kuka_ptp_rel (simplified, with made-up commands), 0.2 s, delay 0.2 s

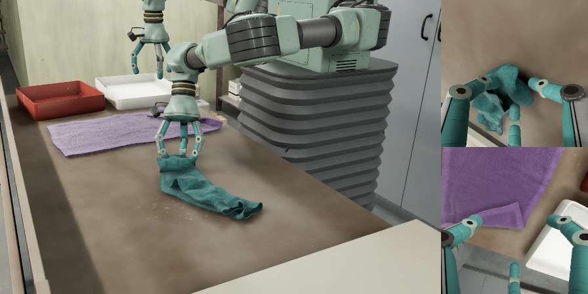R joints 116 59 -113 121 -110 100 -58, 411 -296 155, 0 1 -100, -9 -100 -1, 107, tips 0 -62 147, 53 31 147, -53 31 147. L joints 90 16 -108 104 -146 116 -67, 486 108 27, 21 37 -91, -44 -79 -42, 49, tips 0 32 146, 29 -16 147, -29 -16 147. Torso joints 330. Base. Camera 838 1010 440, -42 -83 -37, -89 45 2

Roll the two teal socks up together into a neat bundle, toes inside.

R: GRIP(107.2)
L: PTP_REL {A1 -0.08, A2 0.06, A3 -0.04, A4 -0.07, A5 -0.05, A6 -0.10, A7 -0.03}
L: GRIP(43.4)
L: SET_thumb({thumb_x 0.0, thumb_y -5.3, thumb_z -0.1})
L: SET_index({index_x -5.5, index_y 3.8, index_z -0.3})
L: SET_middle({middle_x 5.4, middle_y 2.6, middle_z -0.4})
